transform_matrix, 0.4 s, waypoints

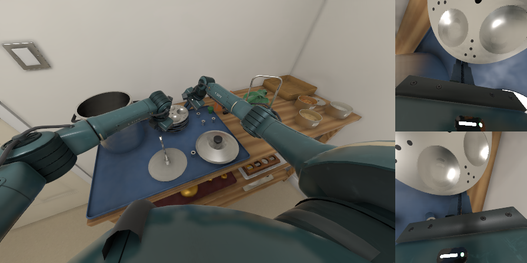R 708 -193 45, 41 41 -81, 72 40 57, 4. L 599 -27 48, 42 13 -90, -72 -56 -42, 3. Base. Camera 105 -30 480, 66 -26 -70, -37 -93 0
right matrix: -0.555 0.723 0.412 0.708 0.821 0.397 0.410 -0.193 0.132 0.566 -0.814 0.045; gripper: 0.004
left matrix: 0.559 -0.717 0.417 0.599 -0.818 -0.560 0.134 -0.027 0.137 -0.416 -0.899 0.048; gripper: 0.003
base: 0.000 0.000 0.000

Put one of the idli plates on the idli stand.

right matrix: -0.554 0.722 0.413 0.707 0.822 0.397 0.409 -0.192 0.131 0.566 -0.814 0.026; gripper: 0.007
left matrix: 0.557 -0.717 0.419 0.599 -0.819 -0.559 0.133 -0.029 0.139 -0.417 -0.898 0.028; gripper: 0.007
